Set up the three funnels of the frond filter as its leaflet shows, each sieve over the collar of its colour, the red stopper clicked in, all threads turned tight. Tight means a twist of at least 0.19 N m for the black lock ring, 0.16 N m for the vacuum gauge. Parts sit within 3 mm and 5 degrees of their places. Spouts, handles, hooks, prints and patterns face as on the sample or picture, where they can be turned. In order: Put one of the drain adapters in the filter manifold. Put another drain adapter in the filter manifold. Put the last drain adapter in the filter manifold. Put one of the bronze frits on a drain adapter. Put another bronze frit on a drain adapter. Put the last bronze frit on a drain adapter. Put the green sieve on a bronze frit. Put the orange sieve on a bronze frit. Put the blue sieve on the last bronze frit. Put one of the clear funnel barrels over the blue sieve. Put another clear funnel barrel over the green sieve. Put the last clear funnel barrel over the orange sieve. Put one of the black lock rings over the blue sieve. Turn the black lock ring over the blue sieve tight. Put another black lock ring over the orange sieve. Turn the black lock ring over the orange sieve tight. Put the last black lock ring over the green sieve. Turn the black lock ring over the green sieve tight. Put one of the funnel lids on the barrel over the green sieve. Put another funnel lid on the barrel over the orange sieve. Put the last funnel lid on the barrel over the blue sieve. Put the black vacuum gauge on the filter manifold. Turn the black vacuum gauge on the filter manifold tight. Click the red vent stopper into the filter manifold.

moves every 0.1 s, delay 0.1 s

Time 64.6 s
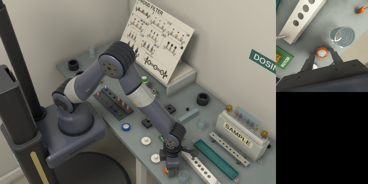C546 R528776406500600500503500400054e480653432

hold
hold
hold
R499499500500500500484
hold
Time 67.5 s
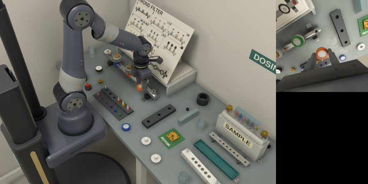C546 R499747506500600499546499411041e446633474

R483498560501493500500
R483499560501494500500
R484501557501495501500
R485503552500496501500
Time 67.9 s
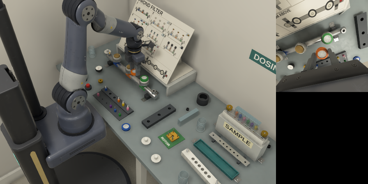C546 R493747529501600500554499416041e447635482

R488505542500496500500
R493507525501496500500
R497506513
R499503504
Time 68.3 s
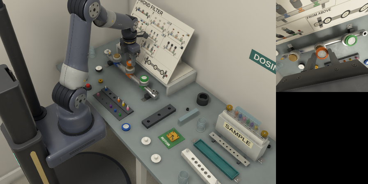C546 R488749547500600499559499419041e449638492

hold
hold
hold
hold
hold
